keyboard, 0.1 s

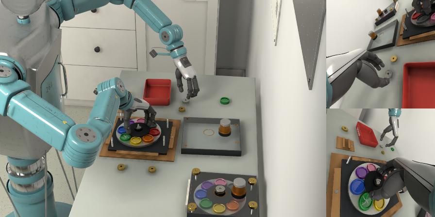R -93 1099 1488, 0 100 0, 79 0 61, 65, tips 15 7 124, 23 87 125, 6 87 125. L 76 1106 1710, 1 100 0, -62 0 79, 36, tips 15 -21 124, 24 -72 125, 6 -72 125. Base. Camera 1150, 0 57 82, 100 1 0

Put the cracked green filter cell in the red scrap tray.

R> x20 thumb 0 2 0 index 0 -3 0 middle 0 4 0 L> r1
